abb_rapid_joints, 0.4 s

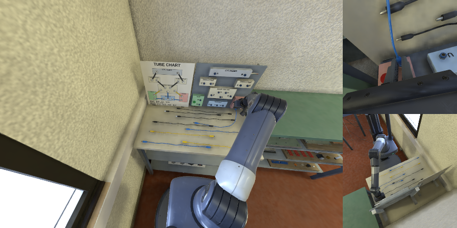R joints 28 68 46 21 42 -41, 719 -287 824, 49 1 -87, -1 100 0, 11. Torso joints 463. Camera 17 161 1486, 66 7 -75, 11 -99 0
MoveAbsJ [27.7,68.0,45.9,20.7,41.7,-40.9], vmax, fine, tool0;
g_MoveTo 10.8;
Set_torso [462.8];

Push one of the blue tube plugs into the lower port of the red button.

MoveAbsJ [28.0,66.6,49.1,22.7,38.9,-43.2], vmax, fine, tool0;
g_MoveTo 0.2;
